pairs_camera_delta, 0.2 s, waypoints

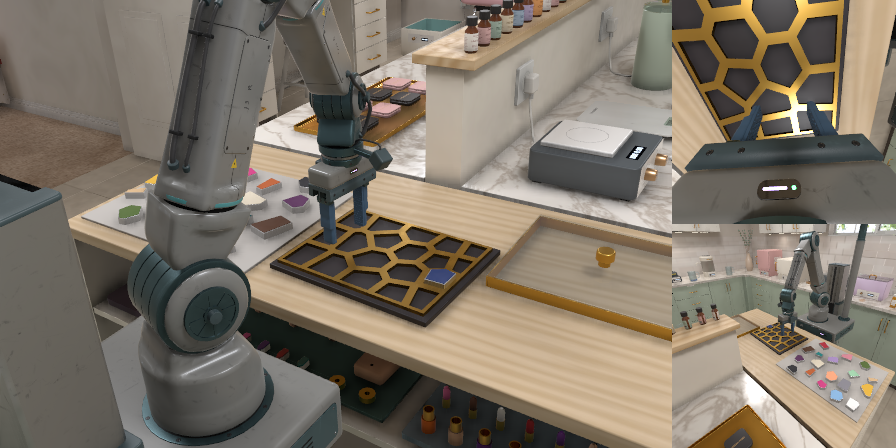R 16 5 1151, 6 88 47, -67 38 -64, 65. Camera 609, -5 -88 -47

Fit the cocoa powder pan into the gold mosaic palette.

position x=-46 y=-14 z=+31 rotation rx=+0.2 ry=+2.6 rz=+1.4 grip=+4
